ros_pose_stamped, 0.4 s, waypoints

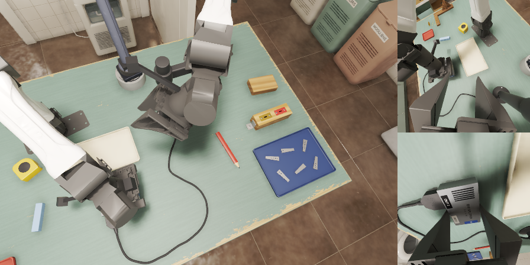R 364 -225 31, 5 23 -97, -97 24 0, 65. L 272 -74 242, -17 -65 -74, -72 59 -36, 57. Camera 537 -127 742, -29 27 -92, 55 83 8
right_pose: {position: {x: 0.3641, y: -0.2247, z: 0.0309}, orientation: {x: -0.613, y: 0.781, z: 0.076, w: 0.094}}
right_gripper: {position: 0.0646}
left_pose: {position: {x: 0.2720, y: -0.0738, z: 0.2420}, orientation: {x: 0.343, y: -0.866, z: 0.292, w: 0.216}}
left_gripper: {position: 0.0571}

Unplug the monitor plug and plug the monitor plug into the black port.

right_gripper: {position: 0.0750}
left_pose: {position: {x: 0.2719, y: -0.0738, z: 0.2420}, orientation: {x: 0.344, y: -0.866, z: 0.292, w: 0.216}}
